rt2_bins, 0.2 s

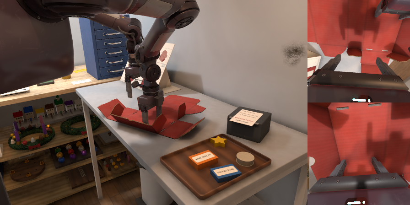R 504 -33 15, 0 0 -100, 100 0 0, 80. L 600 112 93, 1 0 -100, -100 0 -1, 110. Base. Camera -201 -569 441, 75 56 -36, 58 -81 -5

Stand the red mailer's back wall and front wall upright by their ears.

0 128 128 128 128 128 128 69 128 128 103 128 128 127 0 128 128 128
